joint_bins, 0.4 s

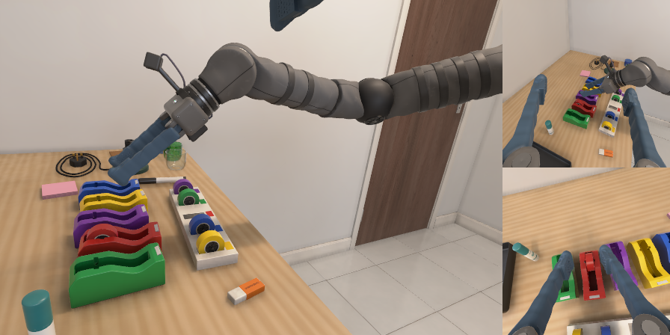R joints 65 5 -60 62 -147 62 -10, 762 104 174, 56 49 -67, 66 -75 1, 44. L joints 36 62 -16 142 68 -73 -127, 534 218 415, 87 -40 -28, -44 -89 -11, 124. Camera 418 487 355, 28 -90 -33, -94 -32 8

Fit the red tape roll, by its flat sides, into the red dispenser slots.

129 131 127 134 127 131 130 91 128 128 128 128 128 128 128 255
